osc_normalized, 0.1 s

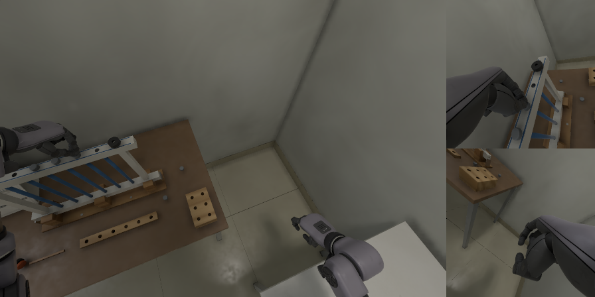R 289 -291 106, 0 0 -100, 94 35 0, 7, tips 16 31 108, 22 62 110, 5 44 74, -11 40 66, -27 38 59. L 544 388 368, 1 -1 -100, -86 51 -2, 0, tips 15 -45 123, 21 -52 126, 5 -48 123, -12 -42 57, -28 -39 52. Base. Head -6 60. Camera 227 -7 854, 50 -6 -86, -11 -99 0

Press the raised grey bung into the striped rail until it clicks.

[0.000, 0.000, 0.000, 0.000, 0.000, 0.000, 0.86, 0.000, 0.000, 0.000, 0.000, 0.000, 0.000, 0.000, 0.000, 0.000, 0.000, 0.000, 0.000, 0.000, 0.000, 0.000, -0.028, -0.018, 0.095, 0.000, 0.000, 0.000, 1.00, -0.007, 0.059, 0.030, 0.000, -0.043, 0.018, 0.000, -0.038, 0.013, 0.000, 0.002, 0.009, -0.001, 0.002, 0.009, 0.000, 0.000, 0.000, 0.000, 0.000]
